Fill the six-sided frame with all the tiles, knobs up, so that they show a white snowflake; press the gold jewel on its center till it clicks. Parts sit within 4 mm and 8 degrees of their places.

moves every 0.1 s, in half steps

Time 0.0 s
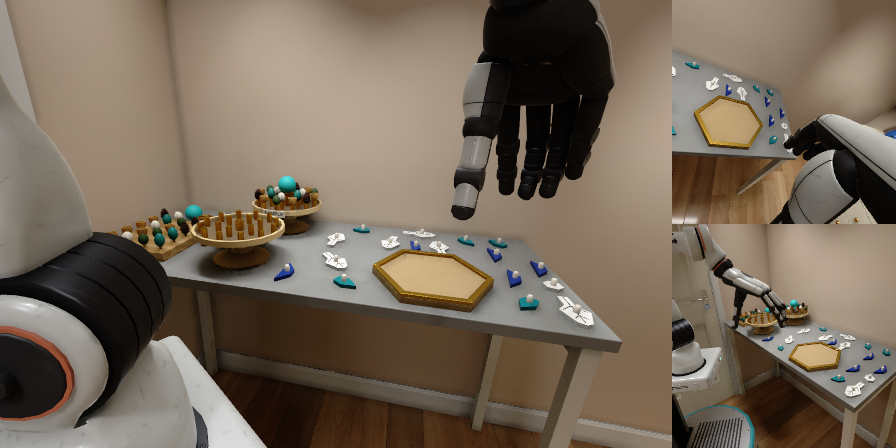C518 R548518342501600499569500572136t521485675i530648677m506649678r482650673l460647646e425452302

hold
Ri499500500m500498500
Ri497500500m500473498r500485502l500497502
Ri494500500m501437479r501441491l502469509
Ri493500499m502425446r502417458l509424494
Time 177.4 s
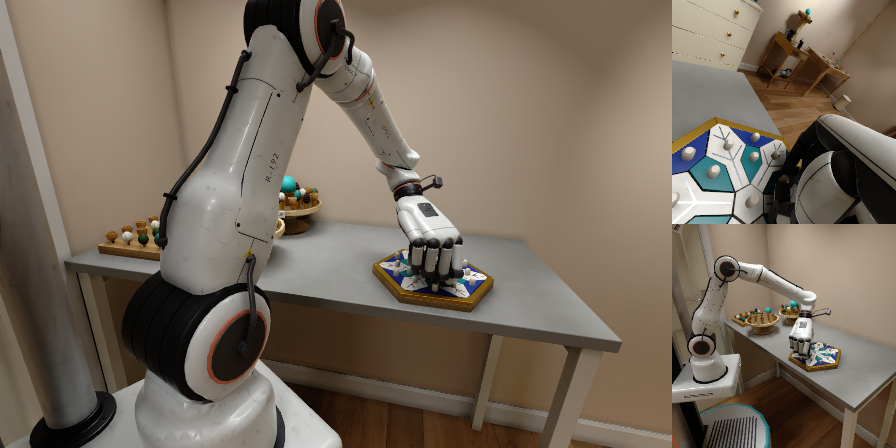C518 R556583406503600495540494409002t524549655i526583657m509562600r486558589l469556580e487474358

Rt500497500i499503500
Rt500497500i499503500
Rt500497500
R499492499t500499500i500501500
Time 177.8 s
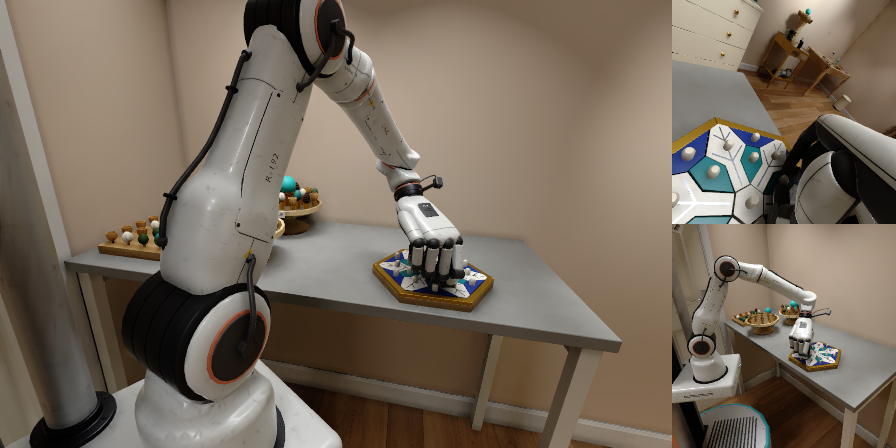C518 R556583406503600495540494409007t524546655i525586657m509562600r486558589l469556580e487474358

R499482499i500501500m500500501r500500501
R493466502500496500500t500501500m500500502r500500502l500500502
R483452506500490500500m500500503r500500503
R462446516497482500500t500496500i499504500m500500503r500500503l500500502
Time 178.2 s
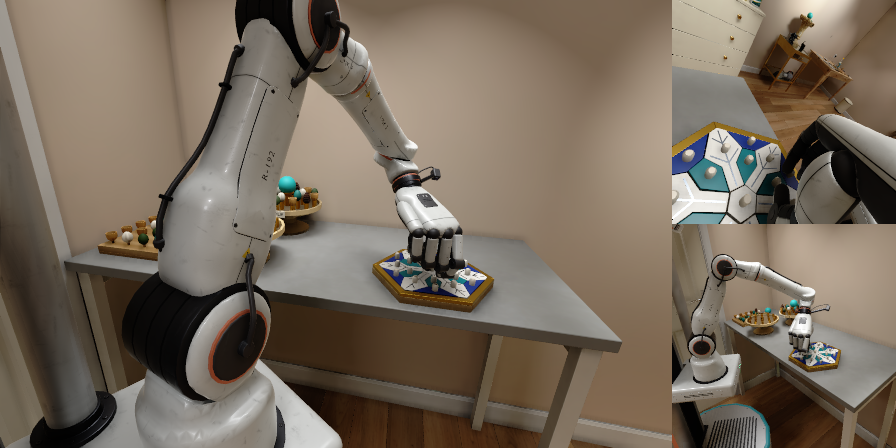C518 R554577407504600495543494410007t524546655i525587657m509562602r486558591l469556582e485472356

R441450524494474500500t500499500i500501500m500500503l501500502
R427460530494468500500t500495500i499505500r500500502
R420468531494464500500t500498500i500501500l501500501
R417472534494462500500t500495500i500504499
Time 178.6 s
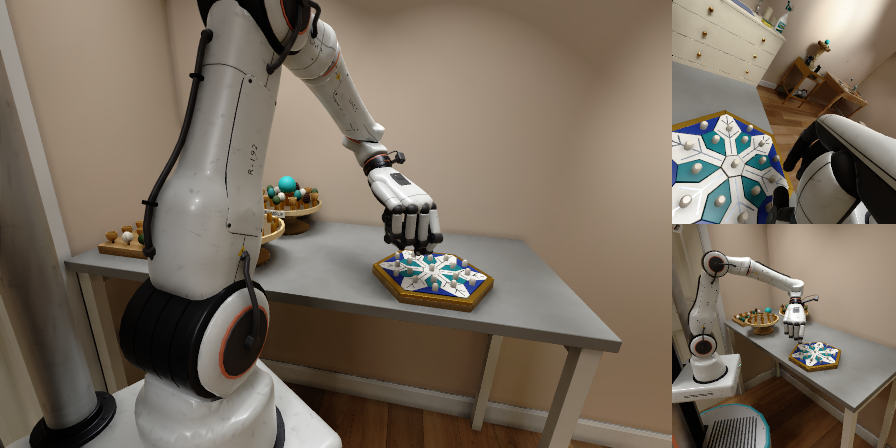C518 R540567413506600492563490423014t524542655i524592657m509562605r486558594l470556584e476469350

R419474533493462499500t500497500i500502499
R419476533494464500500t500496500i499504500l500500501
R420478531496464499500t499496500
R420476534496464499500t499496500i499504500
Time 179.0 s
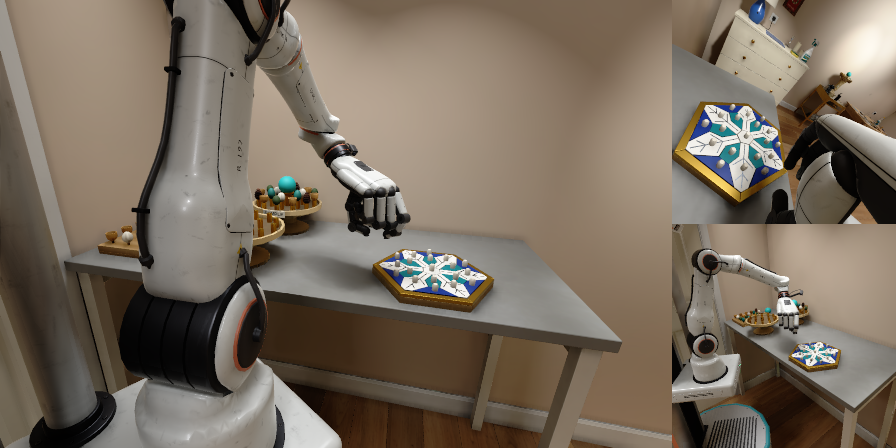C518 R522562420510599489581485444020t524537655i524595657m509562605r486558594l470556585e469467346

R419476533496462499500t500497502i500502501
R422478533496462499500t500497500i500504500
R419478533496462499500t499495505i499505504
R420478534497464497500t499497501i499504501
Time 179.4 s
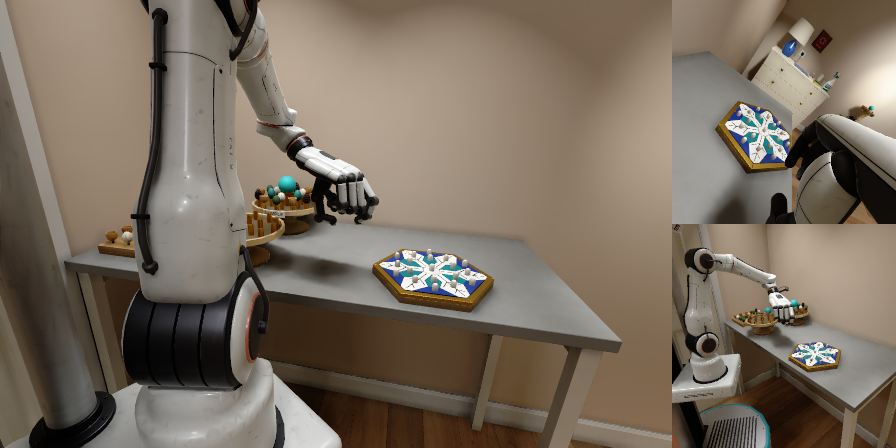C518 R505557428516598488593481470028t523532656i523601658m509562605r486558594l470556585e465466343

R419478533499464499500t496495507i498505506
R420478531497462497500t497497504
R422478533497462497500t497496509i499506511
R422478533499462499500t500498505i500504507
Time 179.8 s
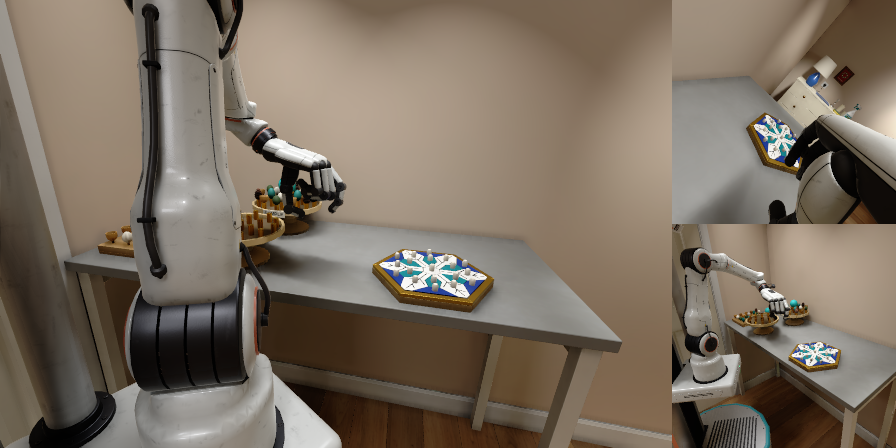C518 R487552436523597491597477498036t520527664i521607667m509562605r486558594l470556585e461465341

R422478533499462499500t502496509i500505510
R422480533500462497500t502498504i500502505
R420482534500462497500t501495506i500504504
R420486531500462497500t500498504i500502503
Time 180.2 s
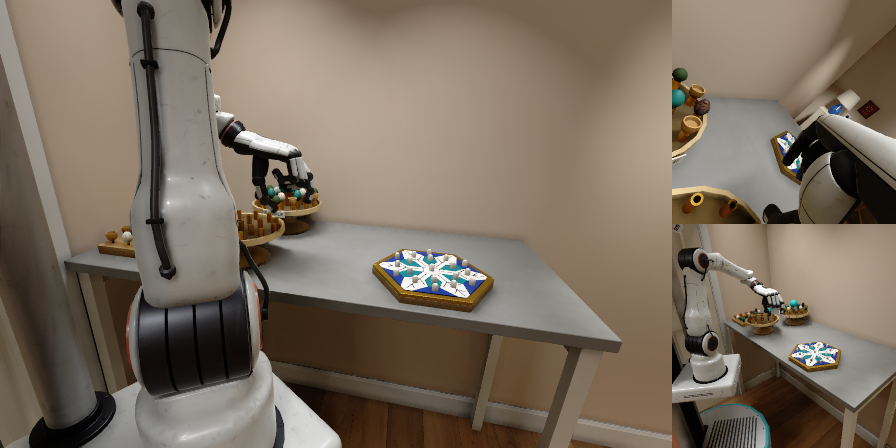C518 R469548443528596496593474526043t521523673i521613676m509562605r486558594l470556585e459465339

R420490531501462496500t501492504i500504501
R422492533501462496500t501495502i500502501
R422494533501462496500t501498501i500500501
R422496533501462496500t499497500i500503501
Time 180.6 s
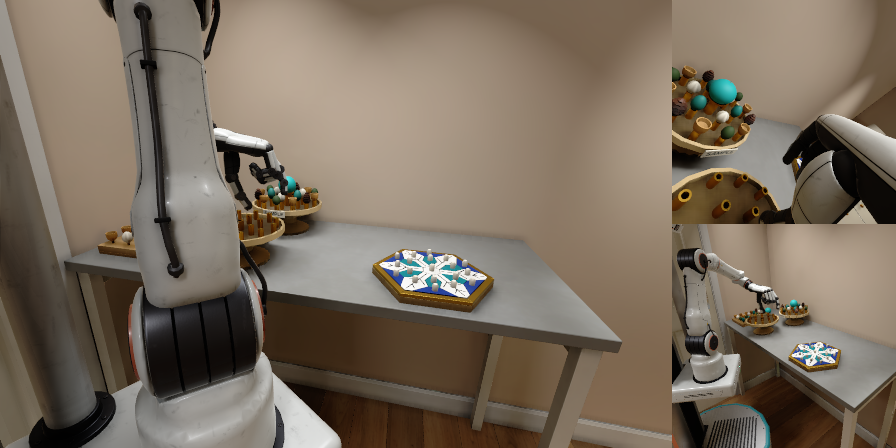C518 R452546451533594505581470551052t522516677i521616678m509562605r486558594l470556585e456466340

R422496533501462496500t499499500i501500500
R423496531503462497500t499496500i500504500
R423496531503462497500i500501500
R424496533503460497500t500494500i500506500
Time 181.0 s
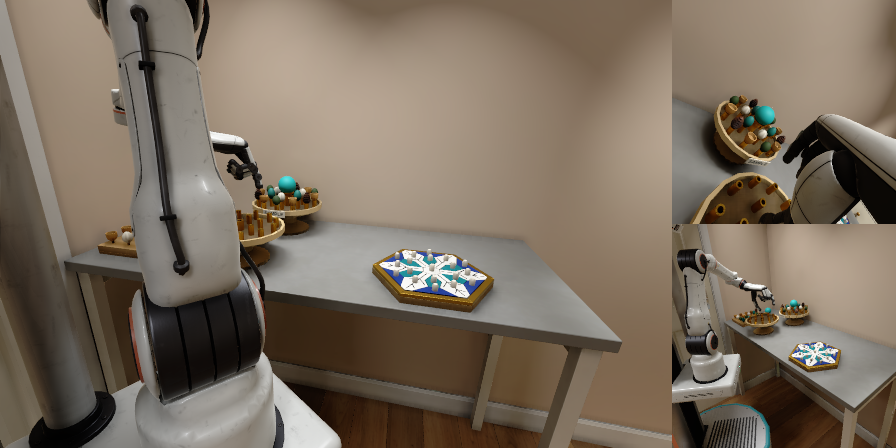C518 R434546458534593514562466571056t521513677i521619679m509562605r486558594l470556585e453466340

R424496533504460498500i500503500
R427498530504462498500t500495500i500506500
R430502530506462497500t500496500
R433512530507460498500t500494500i500506500
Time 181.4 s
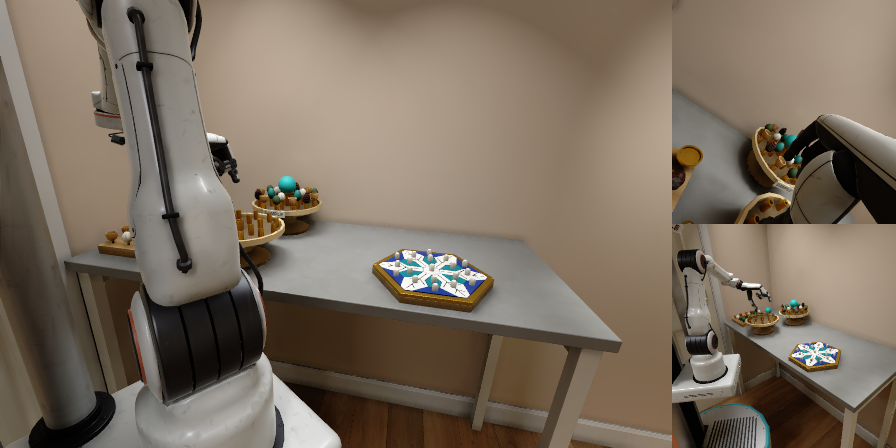C518 R417546465532591526537463585065t521507677i521625679m509562605r486558594l470556585e451467341

R438524527507460498500t500495500i500505500
R445540525507462498500t500494500i500506500
R454554522507462498500t500494500i500506500
R466566515506468500500t500494500i500506500
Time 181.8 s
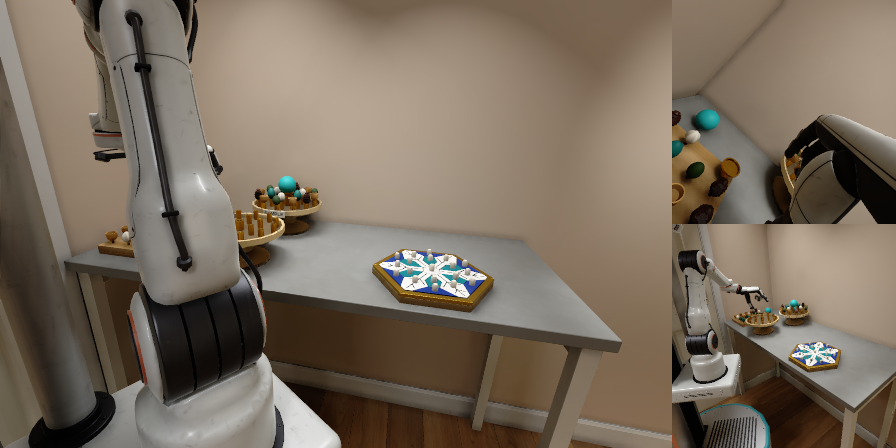C518 R404554471526589538511459590077t521499677i521633679m509562605r486558594l470556585e449467342

R483570509504478501500t500491500i500509500
R494562503503488503500
R501546501
R504524501501498501500
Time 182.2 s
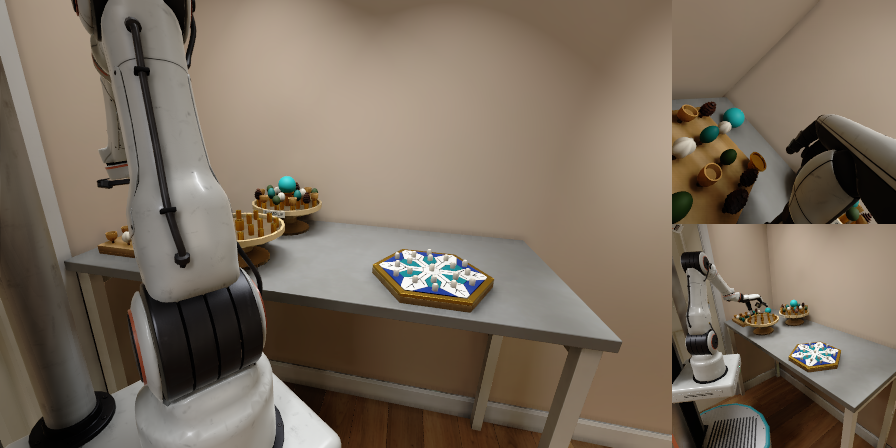C518 R401566472522588542501457590090t521490677i521642678m509562605r486558594l470556585e447469346

hold
hold
hold
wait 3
R503498497
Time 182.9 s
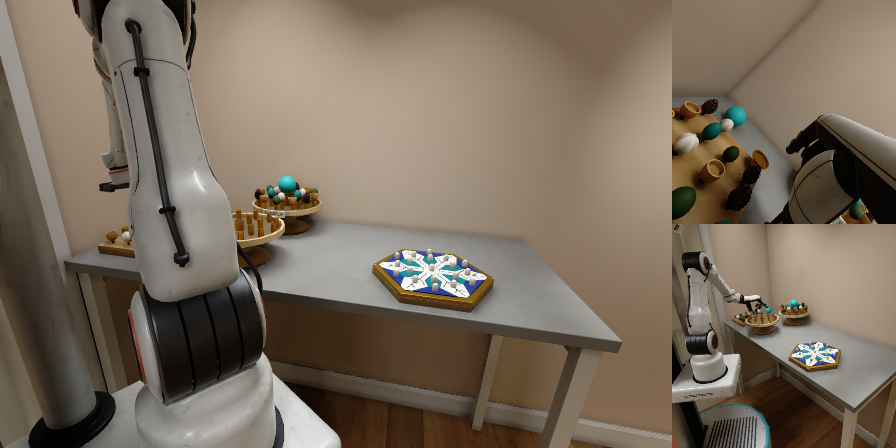C518 R401568472522588542500457590090t521490677i521642678m509562605r486558594l470556585e447469346

hold
hold
R503500500
R503508500
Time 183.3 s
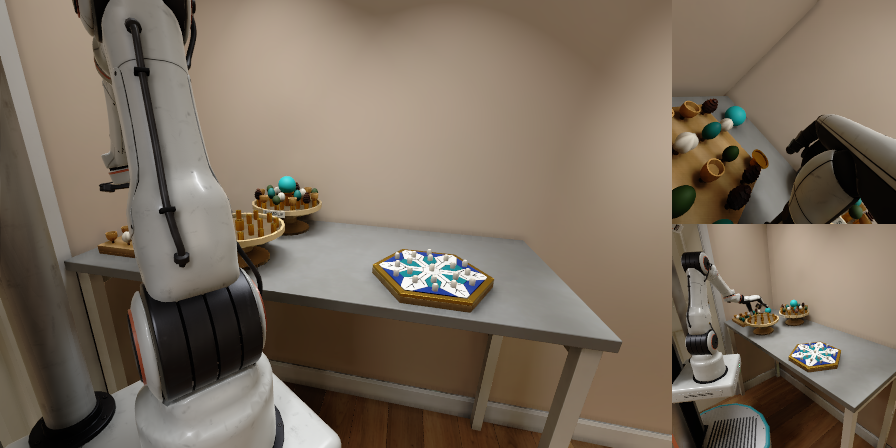C518 R401568472522588542501457590090t521490677i521642678m509562605r486558594l470556585e447469346

R503518497
R503524497
R503526497
R503520500
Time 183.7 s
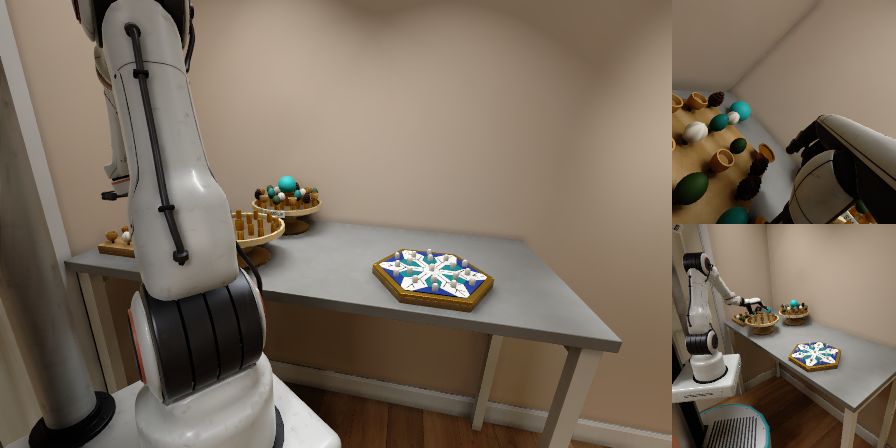C518 R401573472522588542500457590090t521490677i521642678m509562605r486558594l470556585e445470348

R501514501
R502508504
R504502507
R506500511
